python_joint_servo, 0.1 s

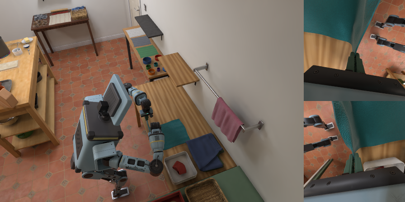R joints 108 35 -77 113 86 -99 -14, 449 -129 915, -2 2 -100, 100 0 -2, 4. L joints 110 31 -78 110 87 -101 -11, 452 112 925, -3 1 -100, -100 -1 3, 3. Torso joints 389. Base. Camera 192 -964 2349, 20 65 -73, 94 -33 -4
right.servo_j([1.879, 0.616, -1.340, 1.972, 1.503, -1.729, -0.236])
right.gripper.move(0.004)
left.servo_j([1.915, 0.544, -1.354, 1.921, 1.525, -1.763, -0.199])
left.gripper.move(0.003)
torso.move(0.389)
base.move(0.000, 0.000, 0.000)

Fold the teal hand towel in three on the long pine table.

right.servo_j([1.864, 0.595, -1.346, 1.877, 1.532, -1.734, -0.304])
right.gripper.move(0.000)
left.servo_j([1.904, 0.523, -1.365, 1.830, 1.546, -1.753, -0.263])
left.gripper.move(0.005)
